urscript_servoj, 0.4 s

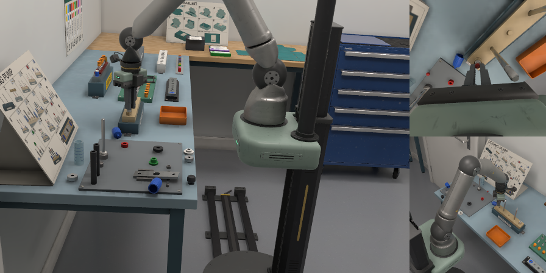R joints 2 25 2 113 -1 42 41, 501 2 88, 0 0 -100, -64 -77 0, 11. Torso joints 543. Base. Camera 348 1527 598, -7 -93 -37, -100 4 7
servoj([0.0275, 0.4324, 0.0366, 1.9794, -0.0177, 0.7334, 0.7096])
rq_move(230)
set_torso([0.543])
set_base([0.000, 0.000, 0.0000])

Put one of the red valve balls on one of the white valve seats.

servoj([0.0275, 0.4364, 0.0362, 1.9806, -0.0178, 0.7272, 0.7095])
rq_move(255)
